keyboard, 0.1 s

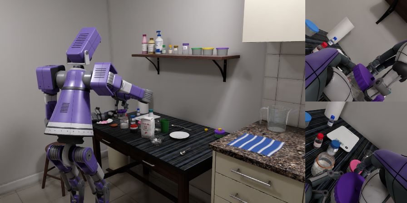R -261 512 1881, 0 100 1, 67 -1 74, 77, tips 13 0 124, 24 92 126, 6 92 126, -10 43 56. L -267 546 1879, 100 8 -4, -4 0 -100, 63, tips 15 -8 124, 23 -86 125, 6 -86 125, -10 -43 56. Base. Camera 710, -1 23 97, 100 2 0

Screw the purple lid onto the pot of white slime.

R> z7 thumb 0 -5 -1 index 0 4 0 middle 0 4 0 ring 0 -1 2 L> x15
